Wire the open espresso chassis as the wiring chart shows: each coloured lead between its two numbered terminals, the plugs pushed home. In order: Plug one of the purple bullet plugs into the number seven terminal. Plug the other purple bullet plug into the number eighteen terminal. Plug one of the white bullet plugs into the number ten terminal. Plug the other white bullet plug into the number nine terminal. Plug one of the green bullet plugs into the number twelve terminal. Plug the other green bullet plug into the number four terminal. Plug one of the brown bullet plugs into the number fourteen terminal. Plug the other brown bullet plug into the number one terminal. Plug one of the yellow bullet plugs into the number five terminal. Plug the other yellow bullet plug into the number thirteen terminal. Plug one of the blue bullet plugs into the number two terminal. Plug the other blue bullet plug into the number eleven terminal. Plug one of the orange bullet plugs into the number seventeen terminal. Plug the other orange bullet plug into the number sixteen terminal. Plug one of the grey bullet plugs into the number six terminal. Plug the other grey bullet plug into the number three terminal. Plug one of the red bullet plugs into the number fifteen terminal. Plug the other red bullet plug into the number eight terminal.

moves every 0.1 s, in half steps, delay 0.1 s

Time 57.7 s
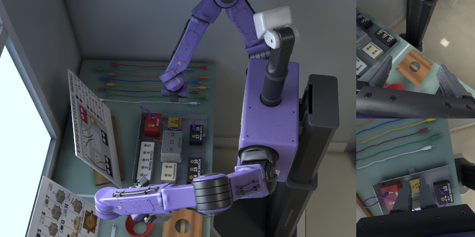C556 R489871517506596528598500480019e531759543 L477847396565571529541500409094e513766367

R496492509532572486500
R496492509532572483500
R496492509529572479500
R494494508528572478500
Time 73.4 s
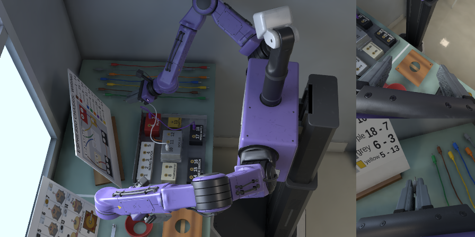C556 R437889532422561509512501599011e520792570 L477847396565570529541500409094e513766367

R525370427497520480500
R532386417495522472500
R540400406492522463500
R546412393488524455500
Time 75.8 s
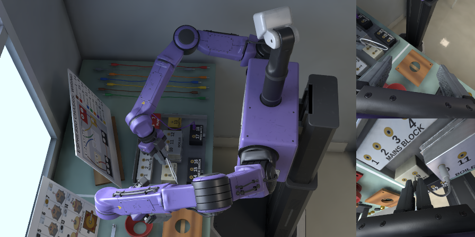C556 R476887456537589474557500582011e499807535 L477847396565571529541500409094e513766367

hold
hold
R501506498498500499500
R503512500
R503518500497500498500
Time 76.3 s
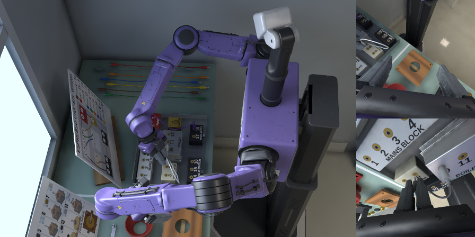C556 R476887456537589474557500582011e499807535 L477847396565571529541500409094e513766367

R502520501
hold
R500508500500500500500
hold
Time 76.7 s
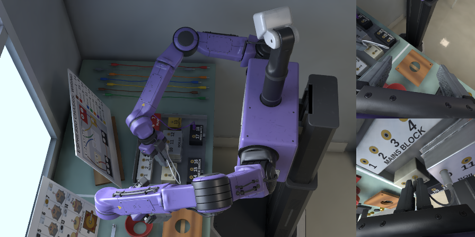C556 R477890456538589473557500582011e499809536 L477847396565571529541500409094e513766367

hold
R500512500
R500520500
R500526500
R500526500
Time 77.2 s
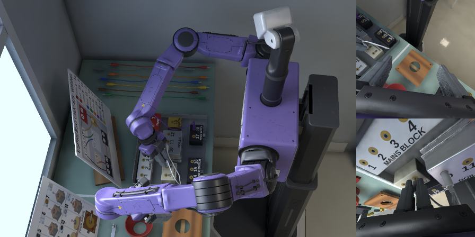C556 R477891456538588473557500582011e498810535 L477847396565571529541500409094e513766367

R500524500
hold
hold
hold
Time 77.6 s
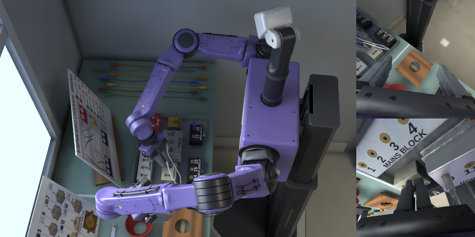C556 R477892456539588472557501582011e498811535 L477846396565571529541500409094e513766367

hold
R500506500
R500500500500500500510
R500500500500498500509
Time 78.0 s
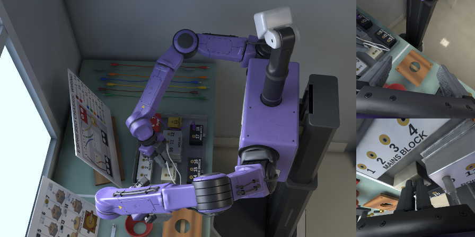C556 R477893456538588473557501582011e498811535 L477847396565571529541500409094e513766367

hold
hold
R500496500500500500500
R498486503
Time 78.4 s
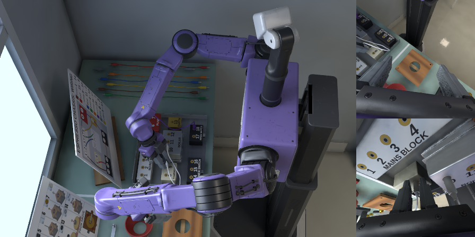C556 R477893456539588473556501583020e498811535 L477847396565570529541500409094e513766367

R491472509
R482442519
R474412530502500501500
R467384550505500506500
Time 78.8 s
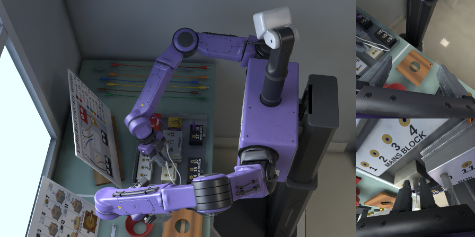C556 R476890456539588473557500582020e499809536 L477847396565570529541500409094e513766367

R467372567510502514500
R474380579520516524500
R483398583529530532500
R494420581533544536500
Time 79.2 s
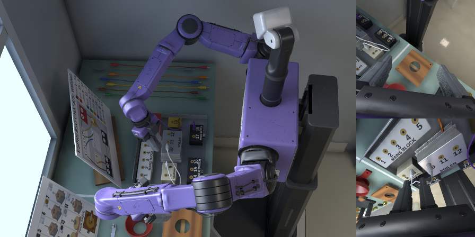C556 R470871466533591476558501581020e503797542 L477847396565570529541500409094e513766367

R500440576536554535500
R507456571539558532500e559410517
R508466565541562529500
R509474563542562524500
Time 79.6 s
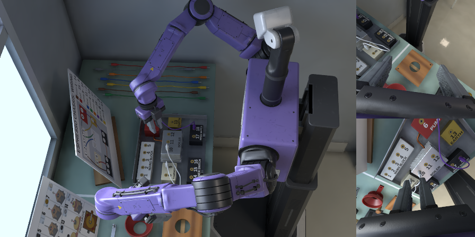C556 R470860478510599488577500564020e512782549 L477847396565570529541500409094e513766367

R513480561543564523500
R515486559543564518500
R517488559546564515500
R516492558545564509500
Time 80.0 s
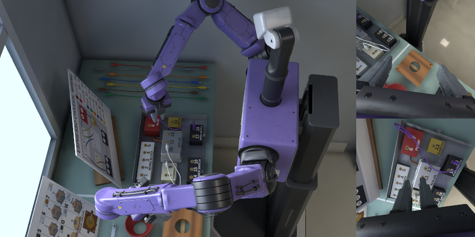C556 R471857487497600509594500535020e518772546 L477847396565570529541500409094e513766367

R517496556545566505500
R518500554545566502500
R519504553546566498500
R519506553545566495500
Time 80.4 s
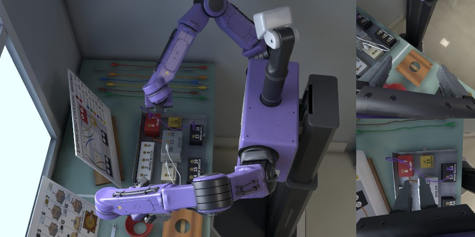C556 R474856496500594533600499500020e520767537 L477847396565571529541500409094e513766367

R519508553543566491500
R519512550541566487500
R519514550539566483500
R519518550537566479500
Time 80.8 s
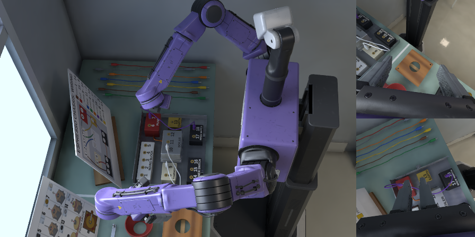C556 R477857504519584551594500465020e517768528 L477847396565571529541500409094e513766367

R519522553533568477500
R519526553532568476500
R518530554528568474500
R519534557525568471500
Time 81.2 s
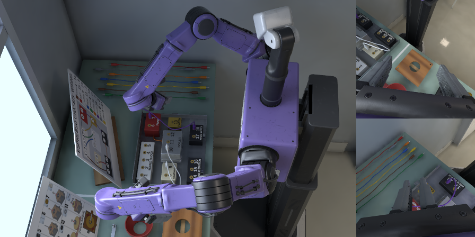C556 R480860512547570553575499434020e511775523 L477847396565571529541500409094e513766367

R519540560521568471500
R519546563516570470500
R520552568514570470500
R523564575509572477500
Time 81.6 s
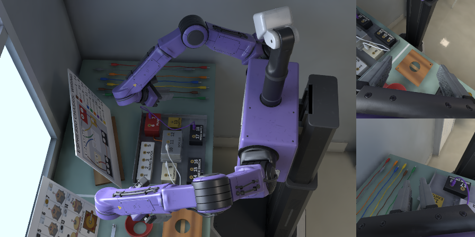C556 R482865520571557541550499413020e505785524 L477847396565571529541500409094e513766367

R525576583504572483500
R526594592501566491500
R528604596501554496500
R523596585501534498500
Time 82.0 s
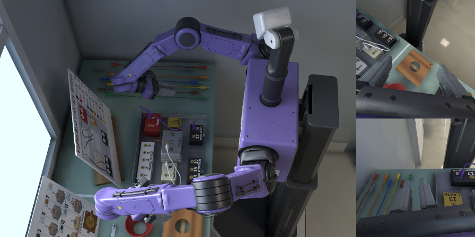C556 R486877533589545508509499400020e501798536 L477847396565571529541500409094e513766366

R518576564502518501500
R511546540
R506524519
hold
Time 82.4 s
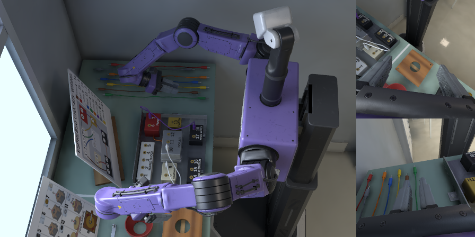C556 R489890544590544494494500400020e501808546 L477847396565571529541500409094e513766367

hold
hold
hold
R526506498500498500504e504484505
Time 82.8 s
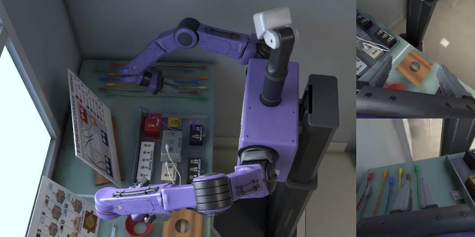C556 R489891545589545495494500400020e501809546 L477847396565571529541500409094e513766367

R555514495500496500500
R597528495500490500500
R622538493500484500500
R623548491499482502500
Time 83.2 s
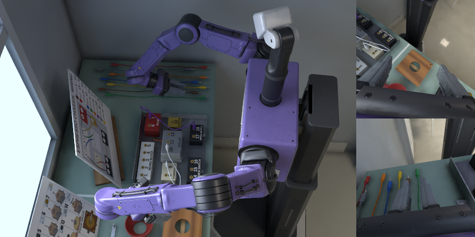C556 R498894545590545497497500400024e502805548 L477847396565570529541500409094e513766367

R606552492499484502500
R572548492
R542540496
R518526498
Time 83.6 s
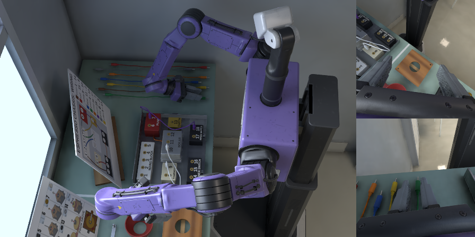C556 R514901544589545504505500400024e505803553 L477847396565570529541500409094e513766367

R508514499502498501477
R503506500
hold
hold
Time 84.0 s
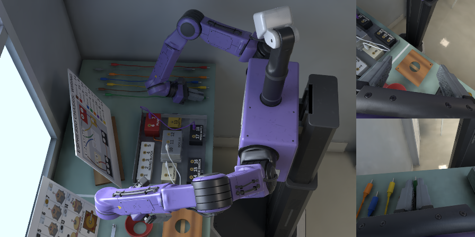C556 R515903544589545505506500400010e504805553 L477847396565571529541500409094e513766367

hold
hold
R498488499
R497470498
R490436493498496499500
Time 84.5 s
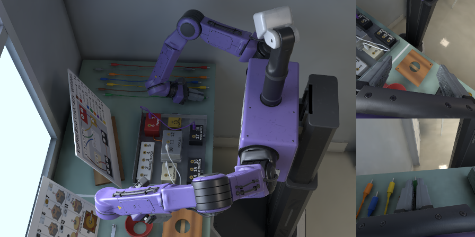C556 R515903544589545506506501400010e504805553 L477847396565570529541500409094e513766367

R483404486499488502500
R474376472498474510500
R468362458497458522500
R466366447493446531500
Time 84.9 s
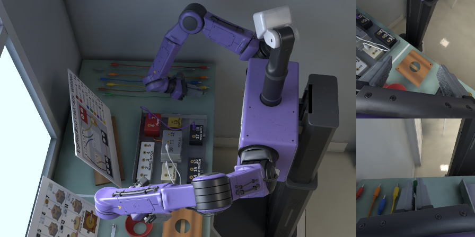C556 R514894543588546508509500400010e507794552 L477847396565570529541500409094e513766367

R467378440488440538500
R467396435484436540500
R466412434480436539500
R467426435478434538500
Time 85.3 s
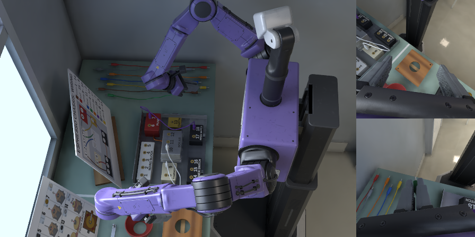C556 R508874534574561528536499407010e516774545 L477847396565570529541500409094e513766367

R469436437474436538500
R469446437470436535500
R471454438464436533500
R471462440462436530500
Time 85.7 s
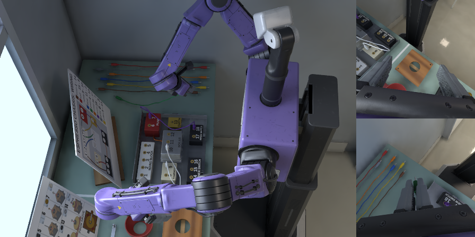C556 R503861523543580541569500428010e526763544 L477847396565570529541500409094e513766367

R470470442459436527500
R469476444457436523500
R468482445456436521500e536506557
R466488447454436517500e526518560
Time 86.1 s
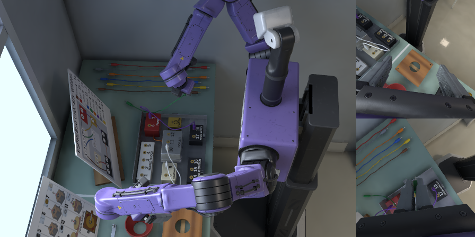C556 R498856514517593533590499456010e534760550 L477847396565570529541500409094e513766367

R465494449452436513500
R464502450451438507500
R464508450451438504500
R463516452451438500500
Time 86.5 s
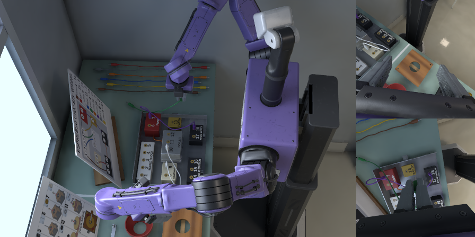C556 R493855506502599512599499489010e537763560 L477847396565571529541500409094e513766367

R462524454451438497500
R459534454450438492500
R458546456450438487500
R458564456453438484500
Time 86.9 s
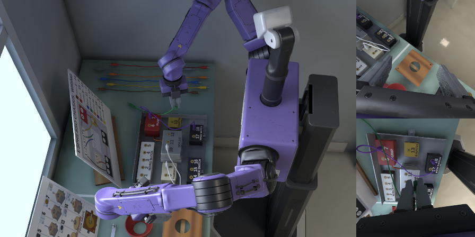C556 R487858498504599487597499523010e533773568 L477847396565571529541500409094e513766366

R458580458455442481500
R467592464464456482500
R474596472475470487500
R485584482486484492500
